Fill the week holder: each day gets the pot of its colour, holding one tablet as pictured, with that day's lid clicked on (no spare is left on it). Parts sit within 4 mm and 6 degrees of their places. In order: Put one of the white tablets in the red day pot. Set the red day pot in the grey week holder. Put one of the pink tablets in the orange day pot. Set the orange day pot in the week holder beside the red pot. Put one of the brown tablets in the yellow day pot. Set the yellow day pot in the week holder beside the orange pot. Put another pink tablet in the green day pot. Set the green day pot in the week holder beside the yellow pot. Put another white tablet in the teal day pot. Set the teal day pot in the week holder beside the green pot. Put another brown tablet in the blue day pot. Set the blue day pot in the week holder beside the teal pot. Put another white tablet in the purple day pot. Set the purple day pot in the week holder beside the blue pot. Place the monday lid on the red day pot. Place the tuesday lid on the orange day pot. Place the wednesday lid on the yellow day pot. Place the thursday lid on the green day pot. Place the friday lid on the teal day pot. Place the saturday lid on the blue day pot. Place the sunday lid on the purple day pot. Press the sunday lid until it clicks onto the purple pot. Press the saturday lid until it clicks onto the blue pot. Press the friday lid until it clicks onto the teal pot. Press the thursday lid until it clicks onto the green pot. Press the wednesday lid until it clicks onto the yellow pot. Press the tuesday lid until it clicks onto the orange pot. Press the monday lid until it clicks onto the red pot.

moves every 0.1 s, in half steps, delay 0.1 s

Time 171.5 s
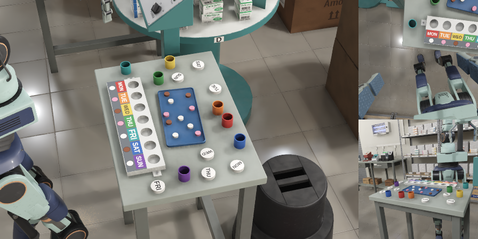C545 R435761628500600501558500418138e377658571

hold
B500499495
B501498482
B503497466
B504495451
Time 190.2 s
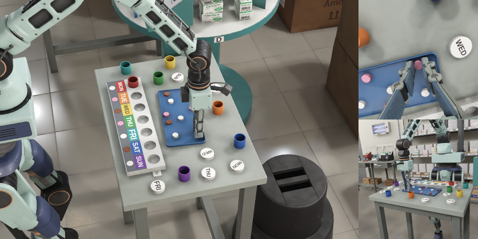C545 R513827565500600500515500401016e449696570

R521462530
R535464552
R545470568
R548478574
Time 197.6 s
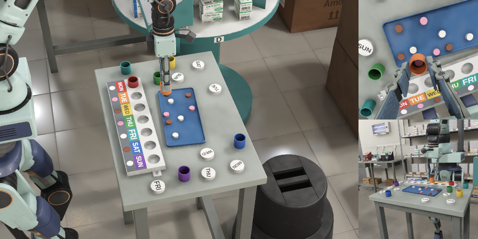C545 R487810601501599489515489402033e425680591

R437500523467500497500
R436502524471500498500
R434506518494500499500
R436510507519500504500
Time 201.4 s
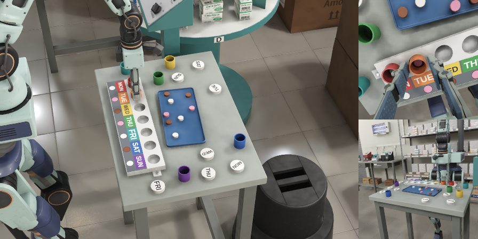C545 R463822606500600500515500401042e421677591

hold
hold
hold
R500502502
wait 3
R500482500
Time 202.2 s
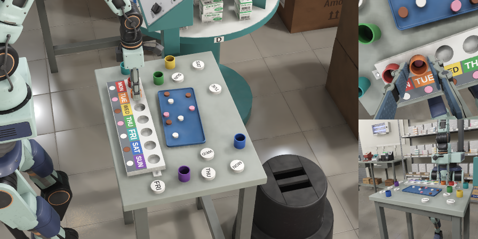C545 R463823606500600500515500401042e421677591

R506466501
R531464502
R560474502500500500488
R584490503
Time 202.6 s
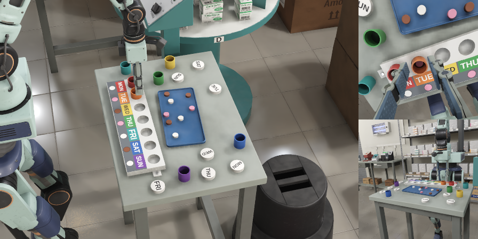C545 R468816606500600500515500401041e419675589

R597500504e548536512
R601506505e552544514
R601512505e555550509
R595518503e555554507
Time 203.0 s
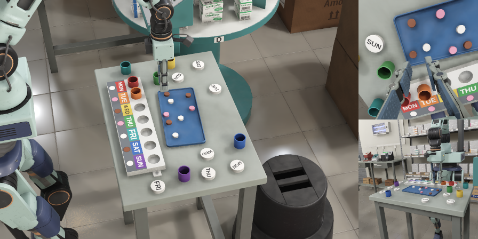C545 R488816607499600500515500401030e428682591

R584524503
R562526503
R537524502
R515514501
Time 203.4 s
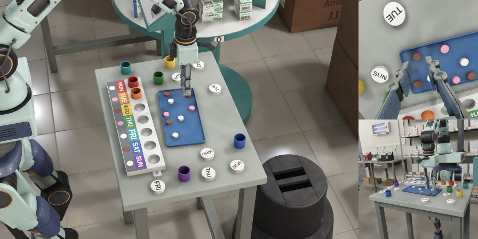C545 R504822608499600500515500401030e439693593

hold
hold
hold
R500510502
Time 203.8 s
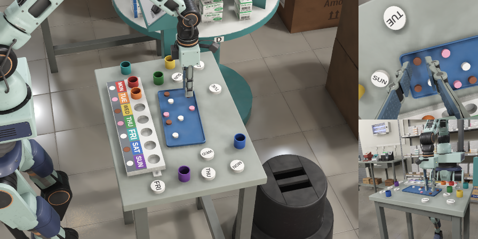C545 R505823608500600500515500401030e440695593

R503518504
R503522504
R500520502
R500512500
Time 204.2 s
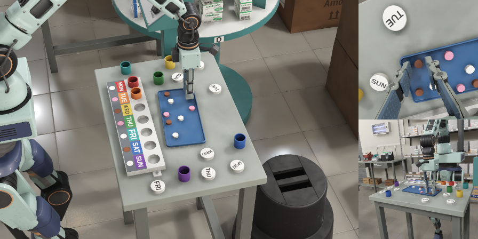C545 R506826608500600500515500401030e442697593

hold
hold
R500500500500500500485
hold
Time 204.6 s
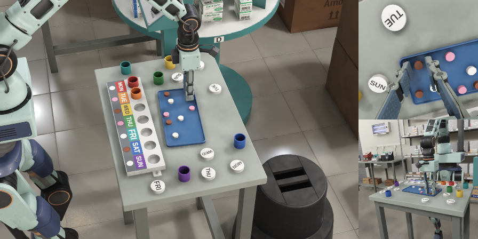C545 R506827608500600500515500401029e442698594

hold
hold
hold
hold
R498486502
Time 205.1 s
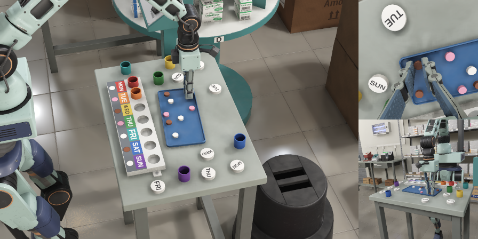C545 R506827608500600500515500401016e442698594

R494470511
R485464536
R476468562
R470474580
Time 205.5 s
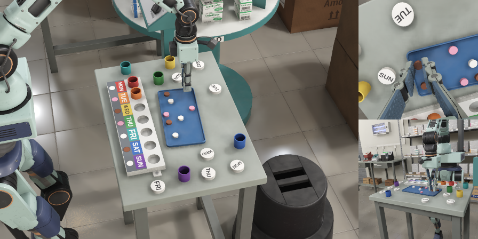C545 R503822614500600500515500401016e439695594

R466478589
R466484589
R468490589
R469498584
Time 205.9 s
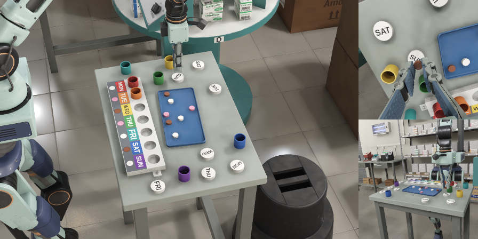C545 R496817632500600500515500401016e433694602

R471504576
R477512556
R487516533
R497510515
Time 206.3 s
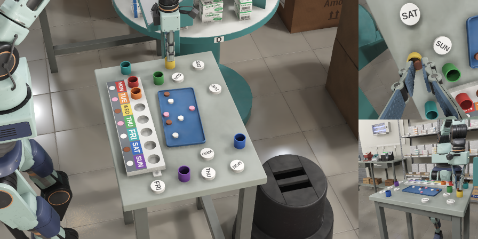C545 R490819646500600500515500401016e429697610

hold
hold
R500500498
R500500498500500500533
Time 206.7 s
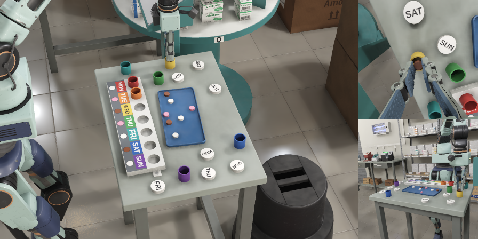C545 R490819647500600500515500401016e429698611

hold
R500500500
hold
hold
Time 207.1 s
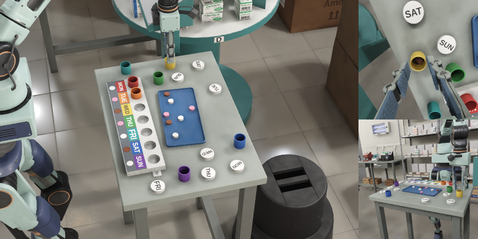C545 R490819647500600500515500401045e429698610

hold
hold
hold
R502510500
R502518500
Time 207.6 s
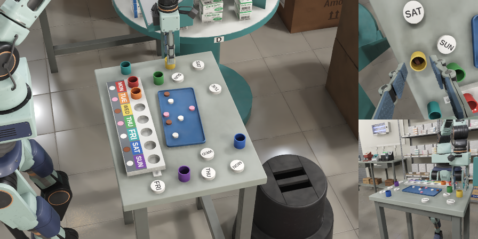C545 R490820647500600500515500401049e429698610

R502522500
R500518500
hold
R500504500
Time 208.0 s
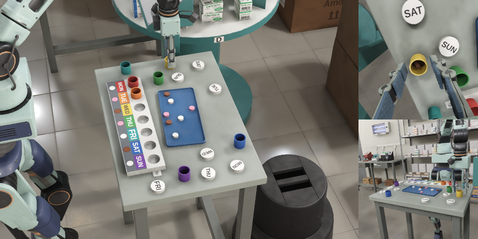C545 R490824647499600500515500401049e430700611

R500500500500500500479
hold
hold
hold
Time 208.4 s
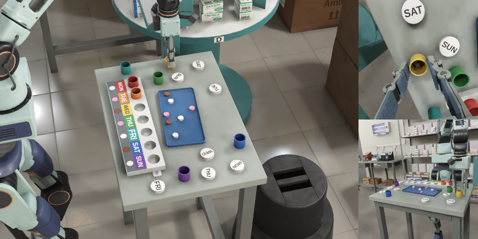C545 R490824647499600500515500401034e430701611

hold
hold
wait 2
R500482498
R500460498500500498500
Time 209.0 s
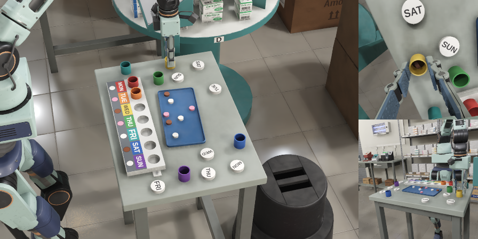C545 R490824647499600500515500401034e430701611

R493446495491500494500
R484444491480500490500
R479456488473500487500
R475470481471500488500
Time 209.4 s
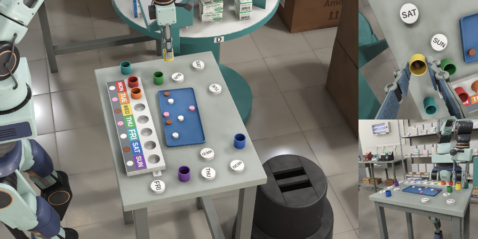C545 R488813646505599491515490402034e424695612

R477488478473500489500
R477496478473500487500
R475502479473500487500
R473502479473500487500
